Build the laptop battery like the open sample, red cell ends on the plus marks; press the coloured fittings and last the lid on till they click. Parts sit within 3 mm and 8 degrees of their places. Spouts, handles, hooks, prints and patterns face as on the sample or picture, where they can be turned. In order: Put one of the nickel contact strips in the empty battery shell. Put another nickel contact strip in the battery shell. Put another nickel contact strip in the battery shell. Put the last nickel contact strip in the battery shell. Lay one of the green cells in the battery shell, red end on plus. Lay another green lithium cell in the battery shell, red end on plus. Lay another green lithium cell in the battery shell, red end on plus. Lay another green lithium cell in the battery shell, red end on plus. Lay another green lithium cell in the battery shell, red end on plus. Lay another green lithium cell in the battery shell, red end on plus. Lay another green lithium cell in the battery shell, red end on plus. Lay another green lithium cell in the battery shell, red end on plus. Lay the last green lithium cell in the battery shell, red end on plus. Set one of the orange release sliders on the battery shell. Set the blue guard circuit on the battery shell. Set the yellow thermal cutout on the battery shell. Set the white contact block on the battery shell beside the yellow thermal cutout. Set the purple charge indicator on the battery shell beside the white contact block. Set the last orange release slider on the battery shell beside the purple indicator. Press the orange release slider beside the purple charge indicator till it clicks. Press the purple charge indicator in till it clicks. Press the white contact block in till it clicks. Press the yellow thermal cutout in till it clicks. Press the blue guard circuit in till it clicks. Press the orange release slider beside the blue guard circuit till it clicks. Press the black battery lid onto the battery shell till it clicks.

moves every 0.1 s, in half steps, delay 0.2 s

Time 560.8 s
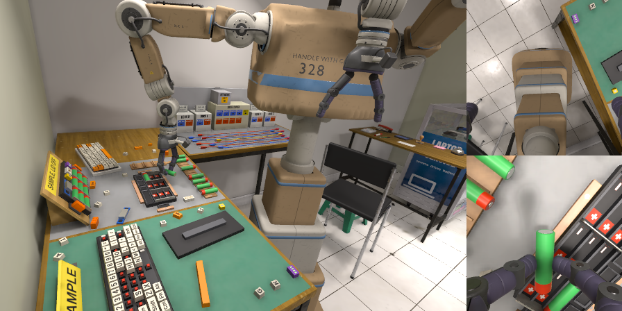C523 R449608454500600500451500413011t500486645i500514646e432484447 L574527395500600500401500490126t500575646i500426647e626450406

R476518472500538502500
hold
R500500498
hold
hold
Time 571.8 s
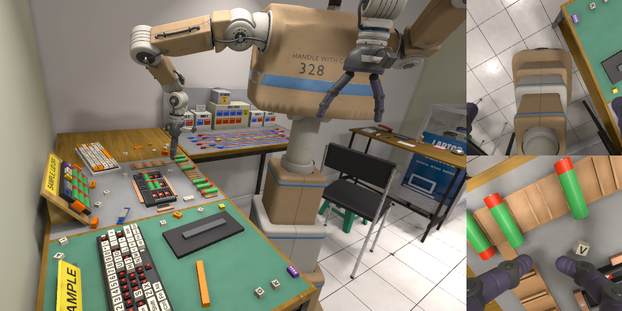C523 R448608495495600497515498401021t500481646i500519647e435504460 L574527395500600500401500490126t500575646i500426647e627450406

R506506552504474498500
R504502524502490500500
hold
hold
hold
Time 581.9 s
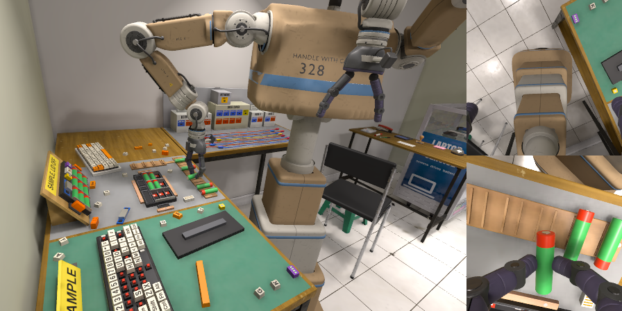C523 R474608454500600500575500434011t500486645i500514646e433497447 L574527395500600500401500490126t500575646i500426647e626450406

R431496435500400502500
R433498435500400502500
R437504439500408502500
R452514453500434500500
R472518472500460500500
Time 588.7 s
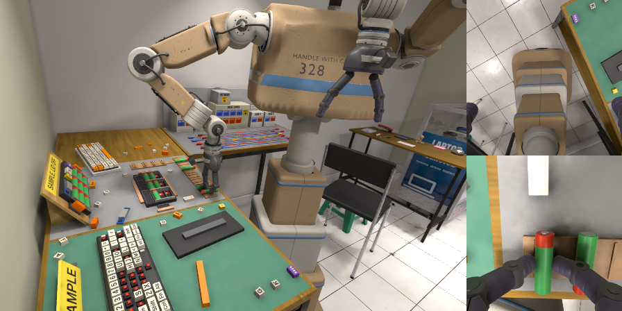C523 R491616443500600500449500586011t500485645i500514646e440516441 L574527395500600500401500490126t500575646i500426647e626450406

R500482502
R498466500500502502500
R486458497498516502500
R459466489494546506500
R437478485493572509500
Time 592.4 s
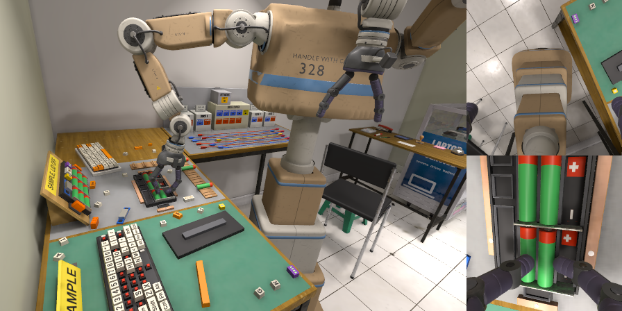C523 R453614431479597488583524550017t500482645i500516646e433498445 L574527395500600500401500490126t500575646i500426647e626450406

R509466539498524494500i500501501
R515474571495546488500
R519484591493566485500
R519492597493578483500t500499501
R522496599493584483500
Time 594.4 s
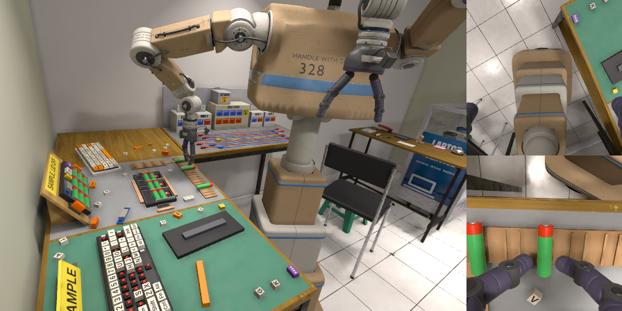C523 R465610487500600500551500414021t500480646i500519647e435505458 L574527395500600500401500490126t500575646i500426647e626450406

R502514502
hold
R502498502
hold
Rt500506500i500494500
hold
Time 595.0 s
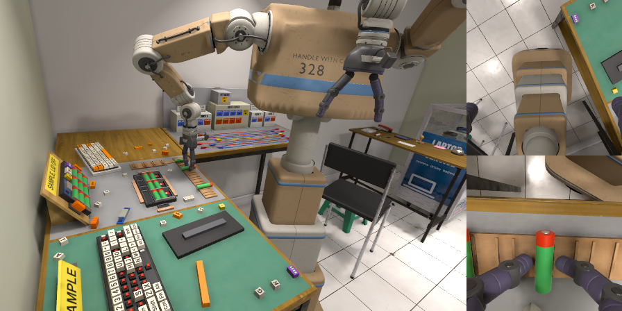C523 R465616487500600500552500414021t500480646i500519647e436509459 L574527395500600500401500490126t500575646i500426647e626450406

Rt500506500i500494500
Rt500503499i500495498
Rt500509496i500486494
Rt500514493i500479489
Rt500516493i500477489
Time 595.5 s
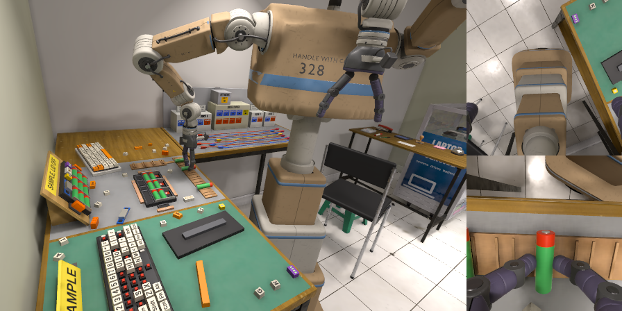C523 R465616487500600500552500414013t500485647i500515647e436509459 L574527395500600500401500490126t500575646i500426647e626450406

R502494502i500477489
R502486502
R500470500498498500500
R498458494498490502500
R488462469498464504500
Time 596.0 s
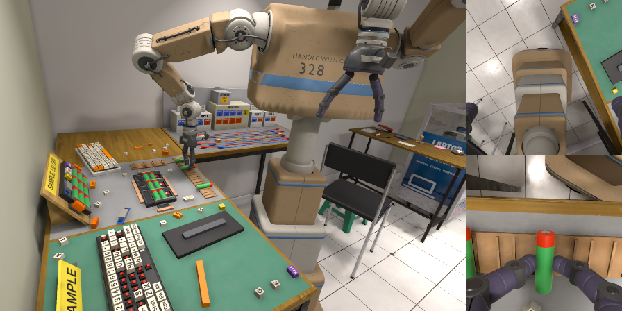C523 R465614486500600500552500414011t500486646i500514646e436508458 L574527395500600500401500490126t500575646i500426647e626450406

R478472444497434508500
R470486428497414512500
R468494426499404514500
R468496426501400516500
R468496426503400518500
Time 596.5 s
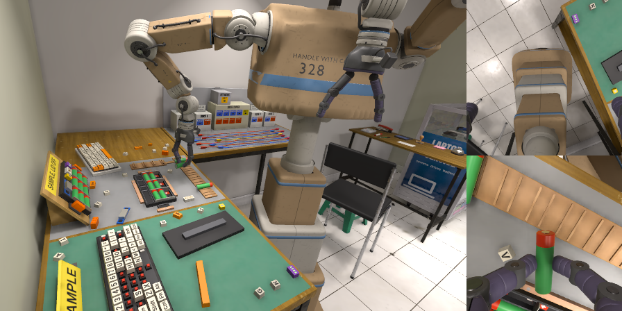C523 R460608474493600497587504451011t500486646i500514646e433499454 L574527395500600500401500490126t500575646i500426647e626450406

R470498426505400518500
R473500430505406518500
R475506440505428516500
R480512453505452512500
R490508477502478506500
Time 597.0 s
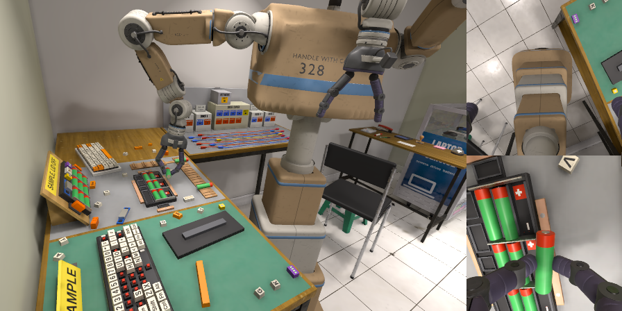C523 R451608454484598490591519537011t500486646i500514646e432492449 L574527395500600500401500490126t500575646i500426647e626450406

R498502494
hold
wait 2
R502496502
R504500502506500502500
R504504504515500507500
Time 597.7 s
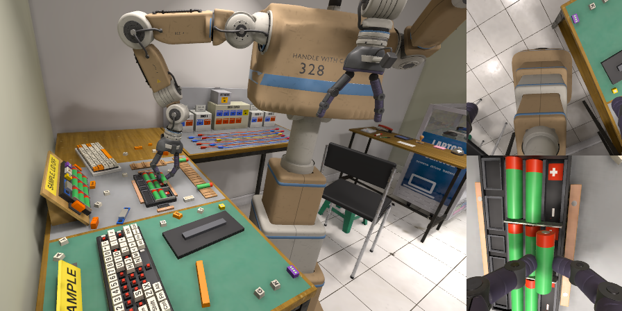C523 R449610449481598489584521550011t500486646i500514646e432492448 L574527395500600500401500490126t500575646i500426647e627450406

R502506502515500511500
R502506502509500507500
R502506502
R504502500
R504500498
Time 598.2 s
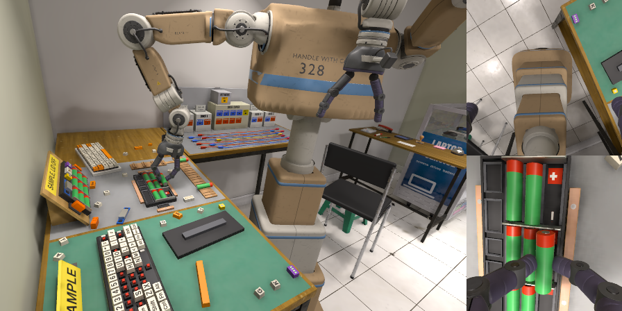C523 R449612449477597498583521552011t500486646i500514646e433494447 L574527395500600500401500490126t500575646i500426647e626450406

R502500500498500498500
R502502502496500496500
R500504504492500495500
R500504504490500495500
R500500504490500495500
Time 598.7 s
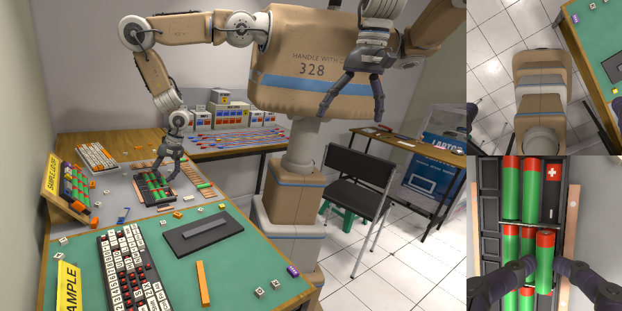C523 R449613448478597497583521552011t500486646i500514646e433495447 L574527395500600500401500490126t500575646i500426647e626450406

R502498504492500495500
hold
R502496502498500500500
hold
hold
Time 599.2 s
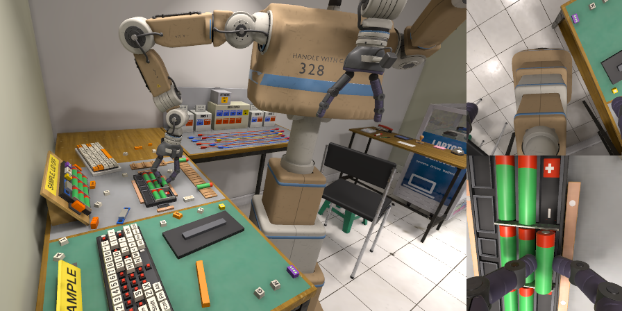C523 R449614449482598490584520550011t500486646i500514646e433496448 L574527395500600500401500490126t500575646i500426647e626450406

Rt500508497i500488496
Rt500499500i500499500
Rt500498500i500502500
Rt500496500i500504500
hold
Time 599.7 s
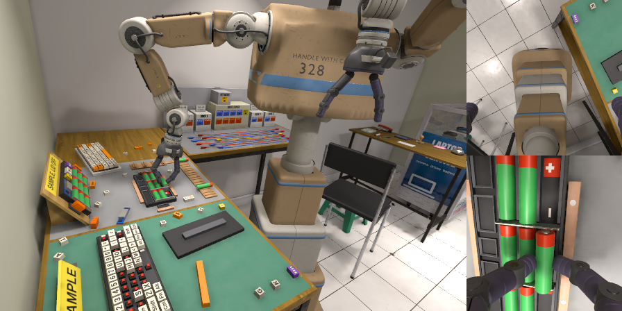C523 R449614449482598490584521550014t500484646i500515647e433496448 L574527395500600500401500490126t500575646i500426647e626450406

Ri500503500
hold
hold
R502486504i500502500
R503468510500504500500
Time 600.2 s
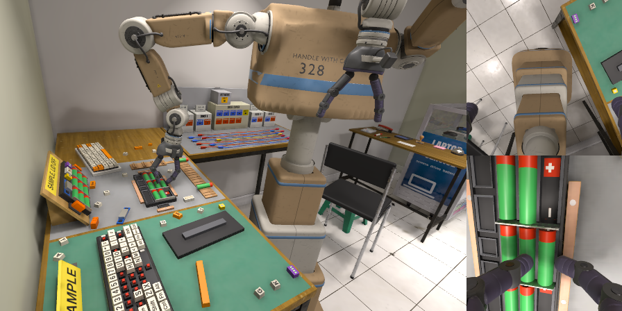C523 R449614449482598490584521550020t500481646i500518647e433496448 L574527395500600500401500490126t500575646i500426647e626450406

R505462536498522496500i500501500
R508474576495550488500i500499500
R510486604493576485500i500499500
R511492616493592483500
R513496613493598483500
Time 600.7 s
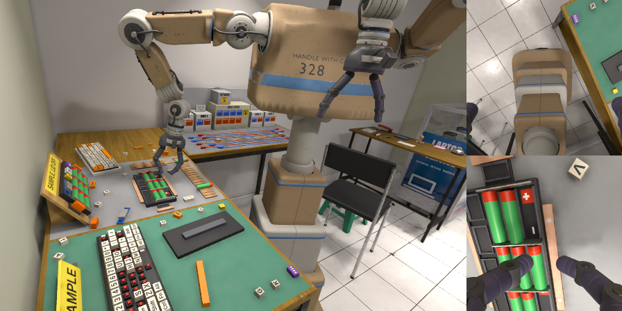C523 R450608459485599492595517527021t500481646i500519647e432492449 L574527395500600500401500490126t500575646i500426647e626450406

R513498615495602484500
R513498615499602484500
R513496615501602486500
R510500600503584490500e513538537
R508506582503562492500
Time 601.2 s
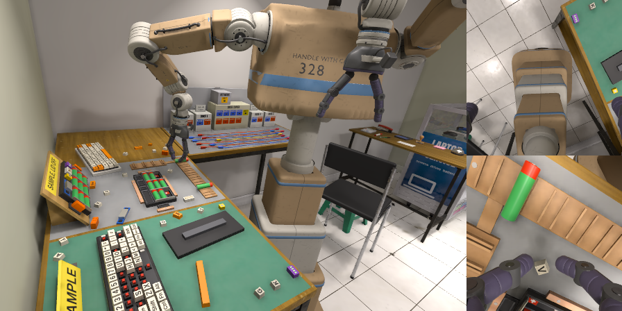C523 R453608489495600497580502441020t500481646i500519647e433501457 L574527395500600500401500490126t500575646i500426647e626450406

R508508550502534496500
R504502524502514500500
hold
hold
hold
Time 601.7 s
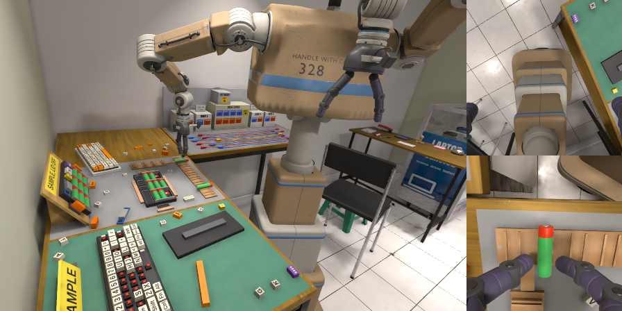C523 R455609504500600500551500414020t500481646i500519647e436508465 L574527395500600500401500490126t500575646i500426647e626450406

hold
R502512500
R504526500
R504532502498498500500
R502528502
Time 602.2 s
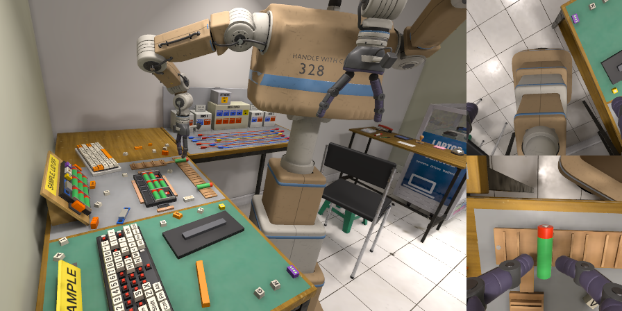C523 R455611504500600500551500414020t500481646i500519647e436508465 L574527395500600500401500490126t500575646i500426647e626450406

R500514502500500500500
R502502502
hold
hold
Rt500506500i500495500
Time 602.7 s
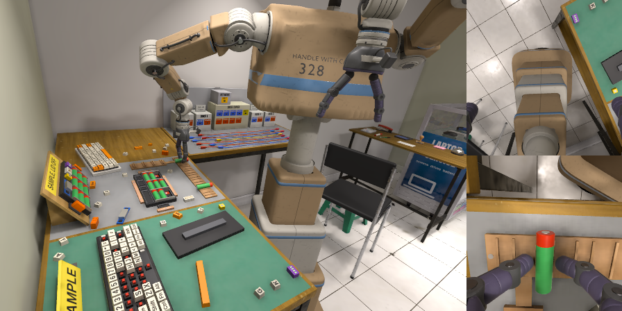C523 R455616504500600500552500414020t500481646i500519647e438512466 L574527395500600500401500490126t500575646i500426647e626450406

hold
Rt500506500i500495500
Rt500503499i500496499
Rt500508496i500487495
Rt500513493i500479490
Rt500515493i500477489
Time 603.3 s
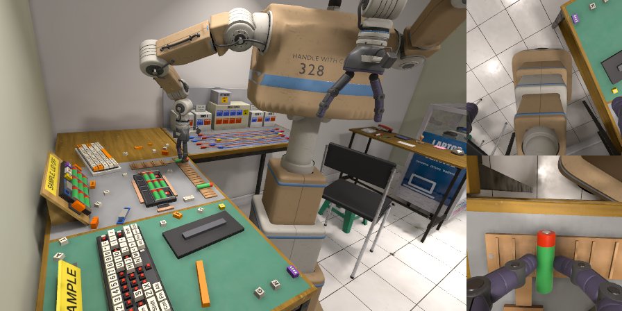C523 R455616504500600500552500414013t500486647i500516647e438512466 L574527395500600500401500490126t500575646i500426647e626450406

R502494502
R502488502
R500472500500498500500
R499458492500490502500
R489460467498464504500
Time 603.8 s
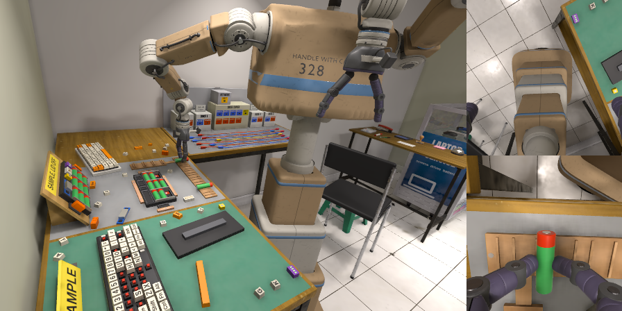C523 R455615504500600500552500414011t500487646i500515646e438511466 L574527395500600500401500490126t500575646i500426647e626450406

R479470439497434508500
R472484422497414512500
R472494420497404514500
R474498420499400514500
R474498420503398516500
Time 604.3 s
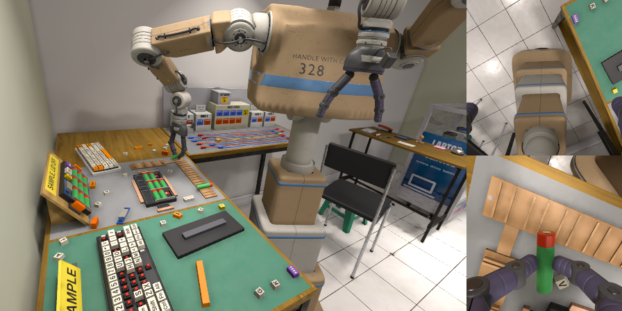C523 R451608492494600498582503443011t500487646i500515646e434502459 L574527395500600500401500490126t500575646i500426647e626450406

R472498420506400520500
R474500422506404520500
R479506435505430514500
R484512453505456510500
R490508475502476506500
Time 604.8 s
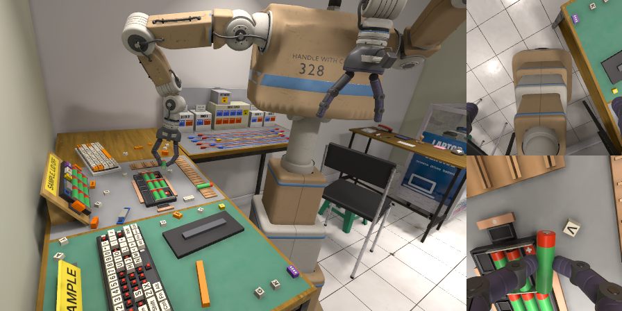C523 R442608470484598491594518531011t500487646i500515646e432494452 L574527395500600500401500490126t500575646i500426647e626450406

hold
R502498500
hold
hold
R502502502
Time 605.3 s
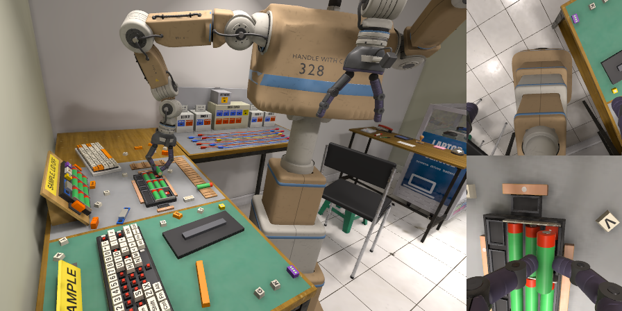C523 R440610463482598489584521550011t500487646i500515646e432493450 L574527395500600500401500490126t500575646i500426647e627450406

R502510502
R502512504
R502512504
R502508504
R502506502
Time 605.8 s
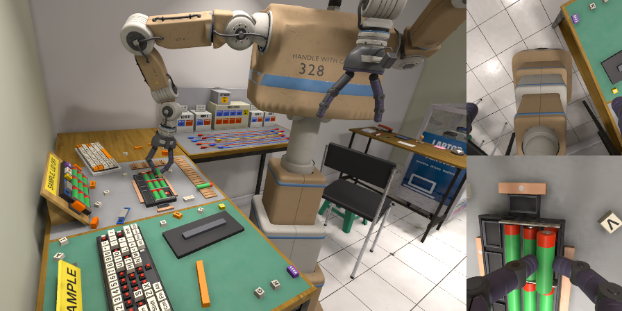C523 R440612463482598489584521550011t500487646i500515646e432495451 L574527395500600500401500490126t500575646i500426647e626450406

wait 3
Rt500507497i500488495
Rt500499500i500499500
R500496502t500498500i500502500
Rt500497500i500504500
hold
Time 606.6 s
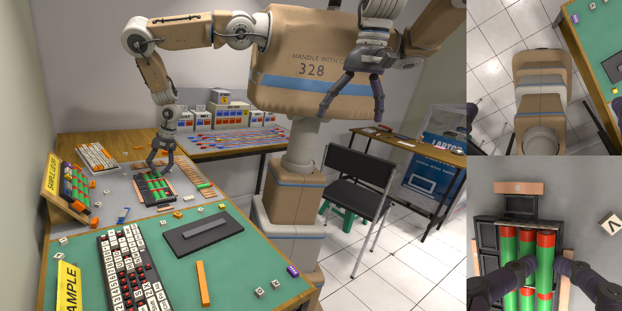C523 R440614463482598489584521550012t500486646i500515647e433497451 L574527395500600500401500490126t500575646i500426647e627450406

Rt500498500
hold
Rt500499500
R504488502
R510468501500502500500
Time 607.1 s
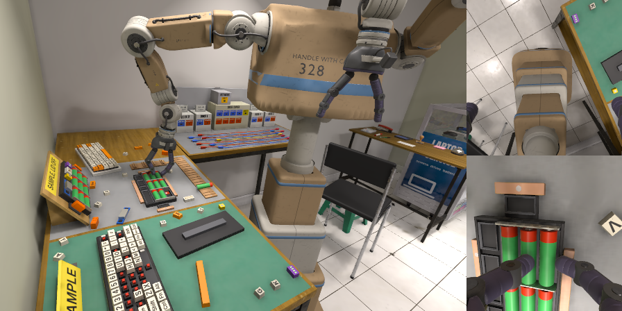C523 R440614463482598489584521550019t500482646i500518647e433497451 L574527395500600500401500490126t500575646i500426647e626450406

R530462496498522496500
R561472487495550488500t500499500
R583484480493574485500
R593492479493592483500
R595498479495600482500
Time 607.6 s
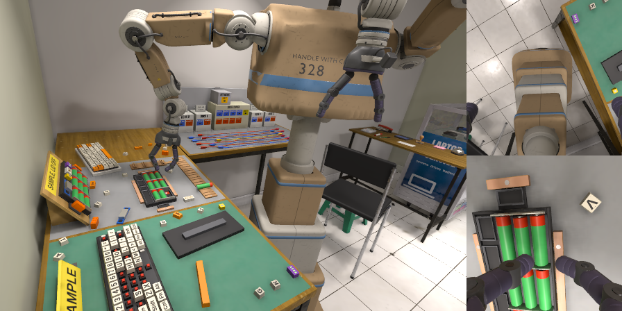C523 R446608462484598491592518534020t500481646i500519647e432492450 L574527395500600500401500490126t500575646i500426647e627450406

R593498479497600482500
R593498477499600484500
R593498479501600484500
R585500482501588488500
R569506487503562492500e513540481
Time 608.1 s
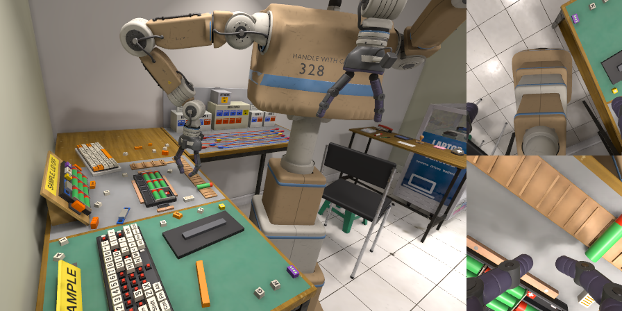C523 R471608455494600497586504449021t500481646i500519647e433498449 L574527395500600500401500490126t500575646i500426647e626450406

R546508493502534496500
hold
R506498502
hold
hold
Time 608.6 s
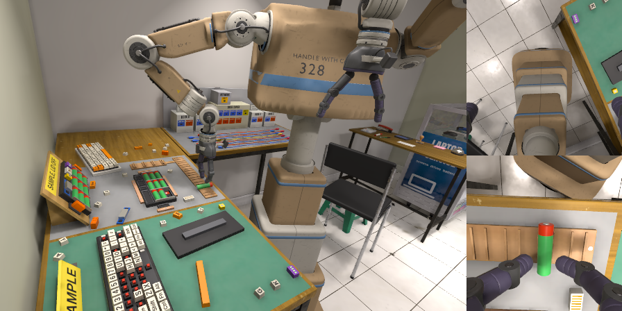C523 R486609452499600500552500415021t500481646i500519647e435507446 L574527395500600500401500490126t500575646i500426647e626450406

hold
R502512504
R504528506500502500500
R504532506
R502526504
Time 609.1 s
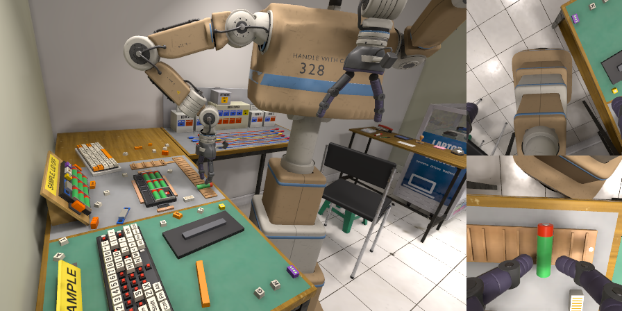C523 R486612452500600500551500414021t500481646i500519647e436509446 L574527395500600500401500490126t500575646i500426647e626450406

R502514502
hold
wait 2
Rt500505500i500495500
hold
Rt500505500i500495500
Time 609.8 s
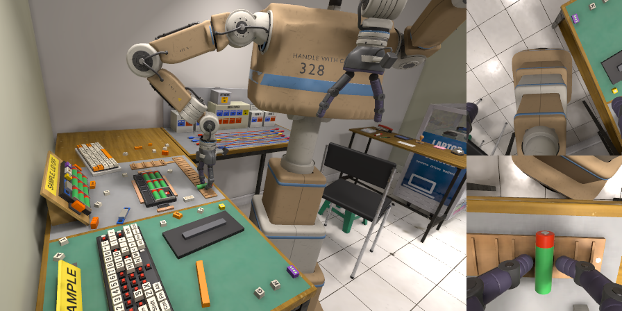C523 R487616452500600500551500414021t500481646i500519647e437512446 L574527395500600500401500490126t500575646i500426647e626450406

Rt500501500i500499500
Rt500505497i500491496
Rt500511495i500482492
Rt500515493i500477489
Rt500514494i500479490
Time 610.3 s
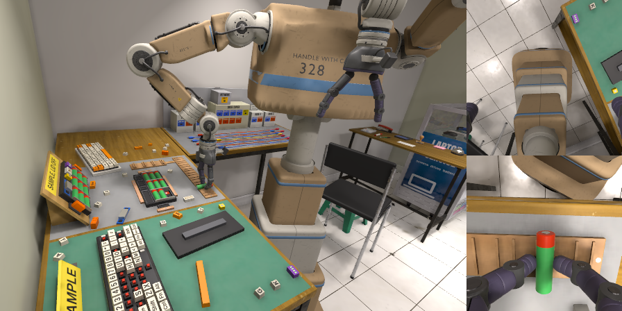C523 R486616452500600500551500414013t500485646i500515647e437512446 L574527395500600500401500490126t500575646i500426647e626450406

R500496502
R500492502
R502480502500498500500
R500464502500496500500
R488460495498478502500
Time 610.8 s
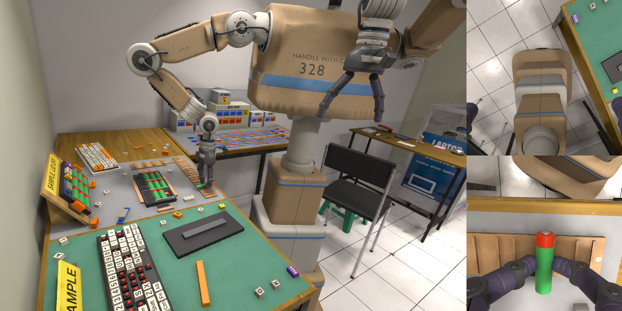C523 R486616452500600500551500414011t500486645i500514646e437511446 L574527395500600500401500490126t500575646i500426647e626450406

R467466482496448506500
R452478472497424510500
R445488468499408512500
R443494466499400516500
R443496468501402518500
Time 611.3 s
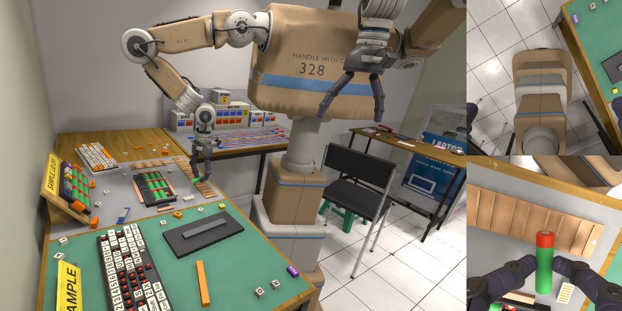C523 R480608448496600498577501436011t500486645i500514646e434502446 L574527395500600500401500490126t500575646i500426647e626450406

R441498468504400520500
R443498468506400520500
R450504470505416518500
R458512475505440512500
R473512484503466508500
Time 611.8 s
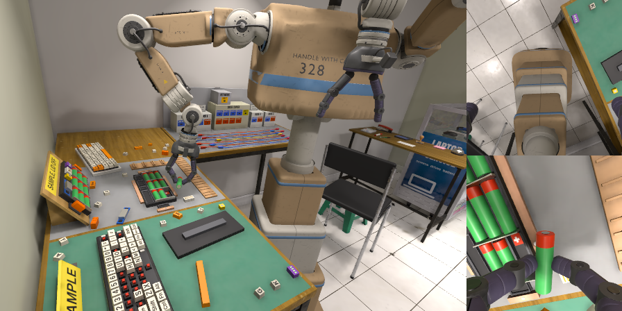C523 R464608439485599492596516522011t500486645i500514646e433495445 L574527395500600500401500490126t500575646i500426647e626450406

R488504495
hold
R502496502500500500500
hold
hold
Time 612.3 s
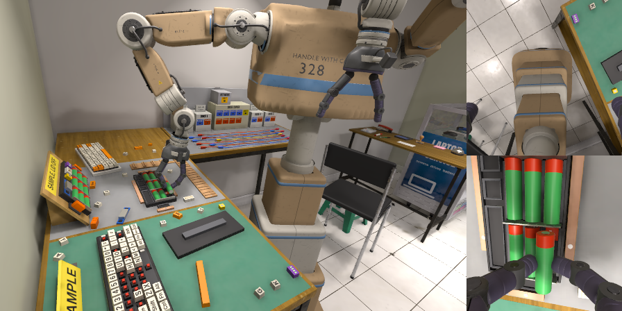C523 R457610434482598489584521549011t500486645i500514646e433495445 L574527395500600500401500490126t500575646i500426647e626450406

hold
R502504504
R502510504
R502512504500498500500
R504512502
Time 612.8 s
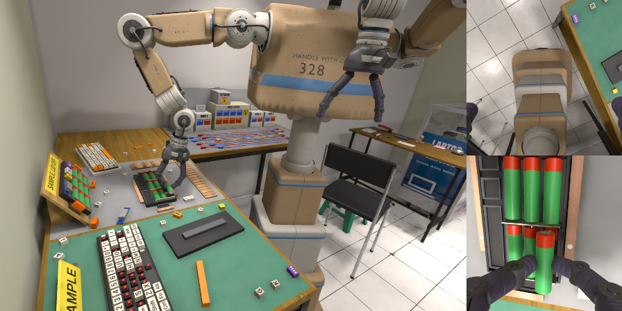C523 R457611434482598489584521550011t500486645i500514646e433495445 L574527395500600500401500490126t500575646i500426647e626450406

R502508502
R502504502
hold
R502498502
hold
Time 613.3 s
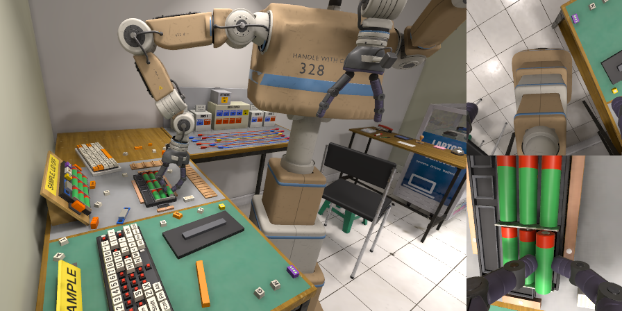C523 R457614434483598489584521550011t500486645i500514646e433498445 L574527395500600500401500490126t500575646i500426647e626450406

hold
Rt500507497i500489496
Rt500501500i500499500
Rt500498500i500502500
Rt500496500i500504500
Rt500489500i500510500
Rt500489500i500511500
Rt500493500
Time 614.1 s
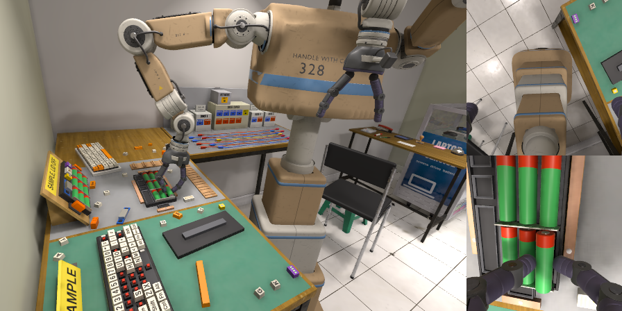C523 R457614434483598489584521550016t500483645i500516646e433498445 L574527395500600500401500490126t500575646i500426647e626450406

Ri500504500
hold
hold
R500488502
R498470500
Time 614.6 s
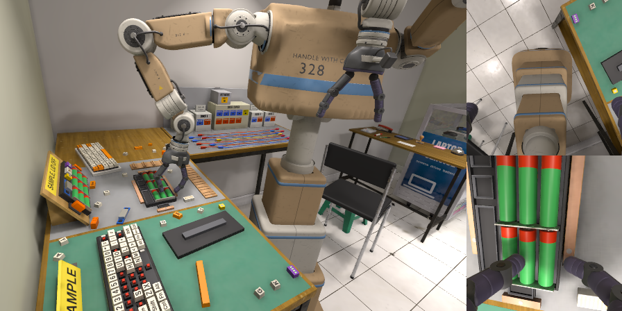C523 R457614434483598489584521550036t500473646i500527646e433498445 L574527395500600500401500490126t500575646i500426647e626450406

R485464481502488500500
R458470455508472499500
R439482436512458499500
R430490429514446497500
R430494425514438495500
